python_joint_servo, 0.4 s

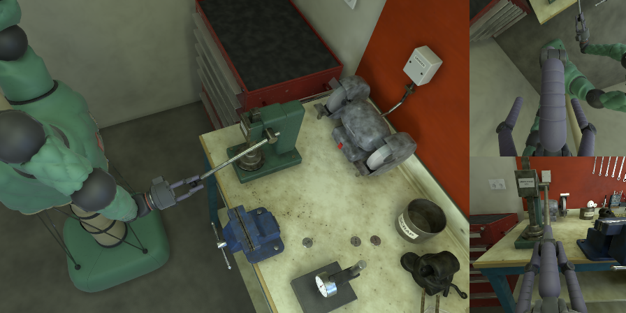R joints 53 32 81 68 -57 -100 -51, 444 -302 1013, 98 -1 18, -9 -87 49, 30. L joints -45 26 -3 66 -15 104 43, 416 -51 1554, 0 0 -100, 0 -100 0, 102. Torso joints 417. Camera 333 -845 2022, 22 49 -84, 93 -37 2
right.servo_j([0.933, 0.551, 1.421, 1.179, -0.994, -1.750, -0.889])
right.gripper.move(0.030)
left.servo_j([-0.778, 0.461, -0.051, 1.156, -0.255, 1.819, 0.744])
left.gripper.move(0.102)
torso.move(0.417)

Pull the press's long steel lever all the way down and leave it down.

right.servo_j([1.045, 0.580, 1.447, 1.163, -1.115, -1.759, -0.922])
right.gripper.move(0.080)
left.servo_j([-0.780, 0.459, -0.050, 1.158, -0.255, 1.818, 0.747])
